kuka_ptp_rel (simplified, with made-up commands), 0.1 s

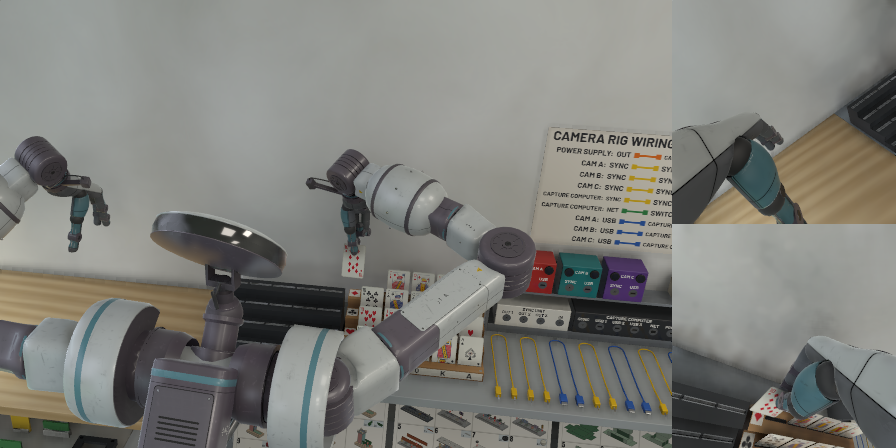R joints 148 44 -92 107 -99 94 -111, 742 -159 223, -18 -7 -98, 97 -17 -16, 0, tips 21 50 153, 25 67 155, 9 54 86. L joints 123 96 -44 128 96 -92 34, 490 450 305, 0 0 -100, -100 0 0, 119, tips 21 14 152, 30 -130 154, 6 -130 154. Torso joints 280. Camera -953 -417 1117, 88 16 -44, 20 -98 4

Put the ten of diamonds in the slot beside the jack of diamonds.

R: PTP_REL {A1 -0.22, A2 1.22, A3 -0.48, A4 -0.06, A5 -0.22, A6 -0.83, A7 -1.17}
L: PTP_REL {A1 -0.01, A2 0.12, A3 -0.04, A4 0.06, A5 0.04, A6 0.11, A7 -0.03}
